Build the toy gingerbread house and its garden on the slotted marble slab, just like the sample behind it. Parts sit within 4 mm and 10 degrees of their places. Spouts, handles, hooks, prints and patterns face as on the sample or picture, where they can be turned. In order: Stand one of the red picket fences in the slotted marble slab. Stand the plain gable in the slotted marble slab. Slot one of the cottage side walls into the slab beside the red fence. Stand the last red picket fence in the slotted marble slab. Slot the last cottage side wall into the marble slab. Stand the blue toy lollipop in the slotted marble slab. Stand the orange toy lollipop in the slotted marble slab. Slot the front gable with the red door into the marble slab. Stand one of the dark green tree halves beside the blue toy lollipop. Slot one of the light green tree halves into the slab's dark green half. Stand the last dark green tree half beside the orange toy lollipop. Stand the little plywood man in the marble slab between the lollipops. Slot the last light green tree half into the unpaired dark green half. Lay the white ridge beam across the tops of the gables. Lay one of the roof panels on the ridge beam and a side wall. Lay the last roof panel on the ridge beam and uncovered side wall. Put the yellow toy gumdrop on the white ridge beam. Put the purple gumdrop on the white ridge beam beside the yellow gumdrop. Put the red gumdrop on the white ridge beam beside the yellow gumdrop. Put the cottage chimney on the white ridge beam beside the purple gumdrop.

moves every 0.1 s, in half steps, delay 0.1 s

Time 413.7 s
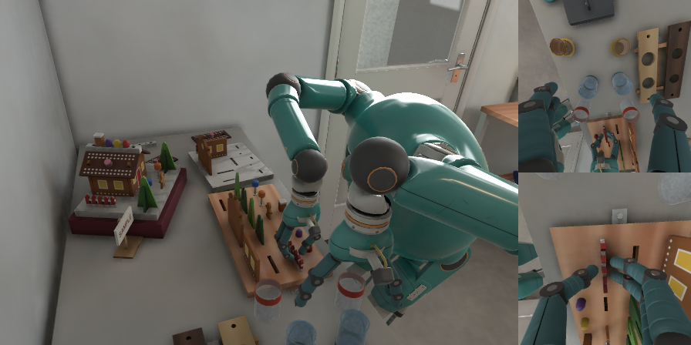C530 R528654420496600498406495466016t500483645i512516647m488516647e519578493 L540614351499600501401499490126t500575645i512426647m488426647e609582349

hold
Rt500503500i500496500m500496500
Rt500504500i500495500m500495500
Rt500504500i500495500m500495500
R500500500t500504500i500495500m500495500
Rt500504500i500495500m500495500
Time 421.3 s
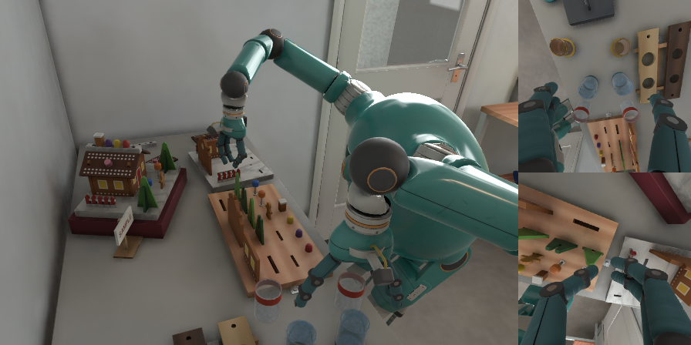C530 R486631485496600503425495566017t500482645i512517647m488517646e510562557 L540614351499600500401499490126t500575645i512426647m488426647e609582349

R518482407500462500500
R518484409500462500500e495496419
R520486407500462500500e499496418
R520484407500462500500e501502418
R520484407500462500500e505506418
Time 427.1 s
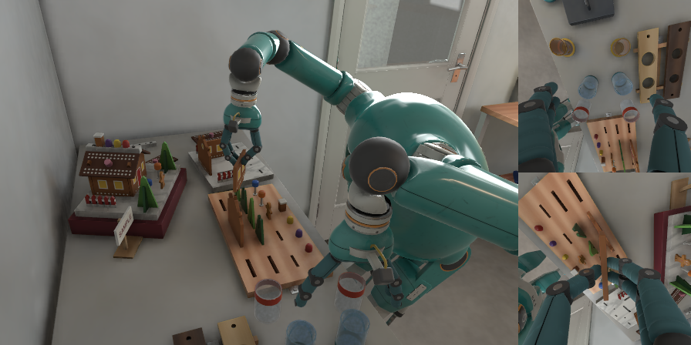C530 R491609463495600501405495530003t500489645i512509646m488509646e511557535 L540614351499600501401499490126t500575645i512426647m488426647e609582349

R477498602500538500500e502494591
R477498602500538500500e509496587
R477498602502538498500e513500583
R477498602502538498500e515502580
R477496602500538500500e519502580
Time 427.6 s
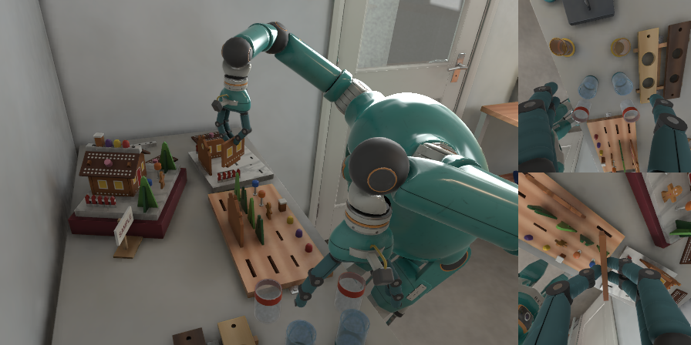C530 R484609491496600503421495562003t500489645i512509646m488509646e514556559 L540614351499600501401499490126t500575645i512426647m488426647e609582349

R479498603500536500500e524504576
R479500603502536500500
R477498602502538500500
R480514595500536500500
R483544577500530500500
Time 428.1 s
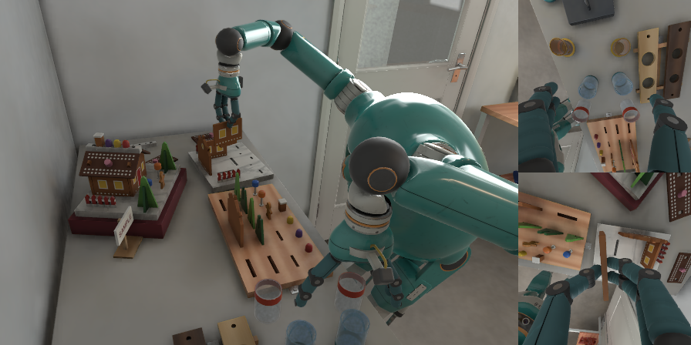C530 R478610518497600503447495585003t500489645i512509646m488509646e520559579 L540614351499600501401499490126t500575645i512426647m488426647e609582349

R490574549500520500500
R494594522502508500500e496528520
R500600504e489526507
R502596498e488526503
R502580500e488524501
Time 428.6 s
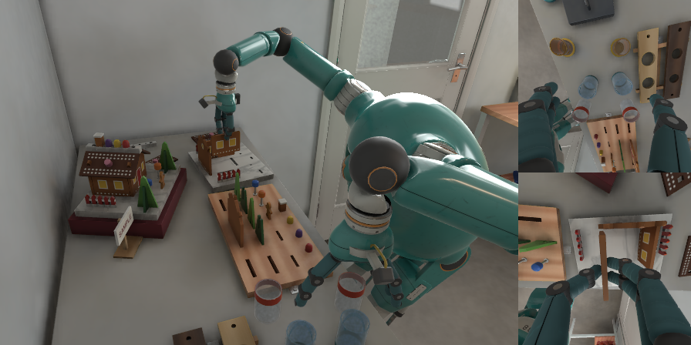C530 R477634525497600505455495589003t500489645i512509646m488509646e519567585 L540614351499600501401499490126t500575645i512426647m488426647e609582349

R500556500e492516501
R500532500
hold
R502504500
hold
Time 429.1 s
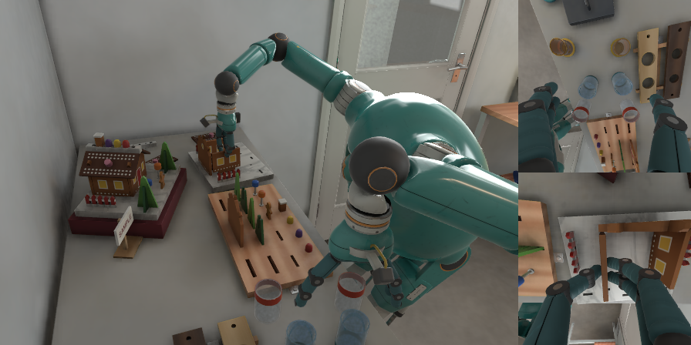C530 R477641525497600504455495589003t500489645i512509646m488509646e518569585 L540614351499600501401499490126t500575645i512426647m488426647e609582349

hold
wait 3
R500504502498500500500
R498504502494500499500
R498504502494500499500
R500504502494500501500
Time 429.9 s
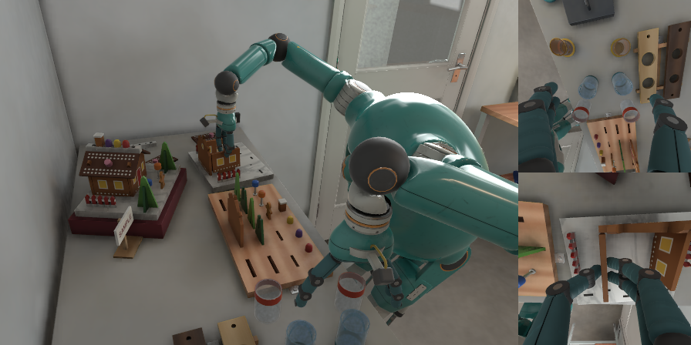C530 R476642525496600501455498589003t500489645i512509646m488509646e519570586 L540614351499600501401499490126t500575645i512426647m488426647e609582349

R500508502
R500512502
R502516502
R502520502
R504518502
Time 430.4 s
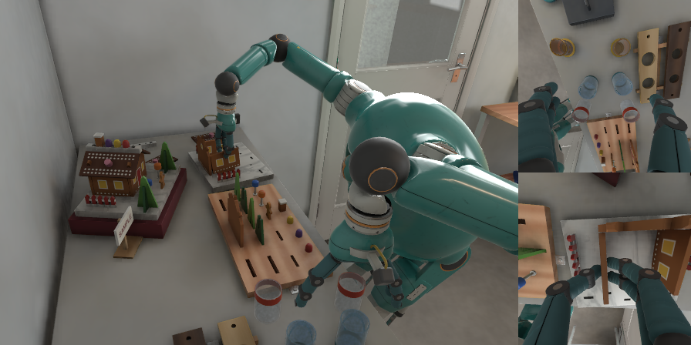C530 R475643525495600499455498589002t500490645i512509646m488509646e519571587 L540614351499600501401499490126t500575645i512426647m488426647e609582349

hold
hold
hold
R504498504
R504488504
R502488502
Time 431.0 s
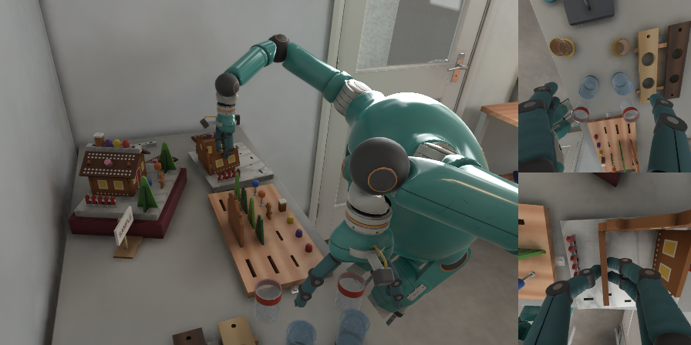C530 R476643525496600500455498589003t500489645i512509646m488510646e519571587 L540614351499600501401499490126t500575645i512426647m488426647e609582349

hold
hold
hold
hold
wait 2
R500500500500500502500
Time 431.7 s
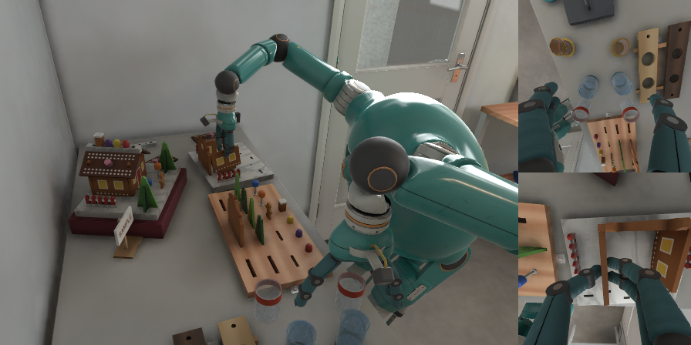C530 R476642525496600500455498589003t500489645i512509646m488510646e519571587 L540614351499600501401499490126t500575645i512426647m488426647e609582349

R502500500498500504500
R502500500496502506500
R502500500498502506500
R502500500498500506500
R500500500498500506500
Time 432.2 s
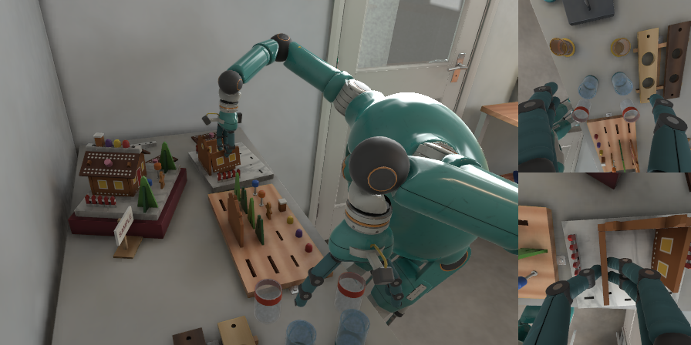C530 R476642525491600497456498590003t500489645i512509646m488510646e521571589 L540614351499600501401499490126t500575645i512426647m488426647e609582349

R500500502498500506500
R502500500498500506500
R502500500496500506500
hold
R502500500498500504500
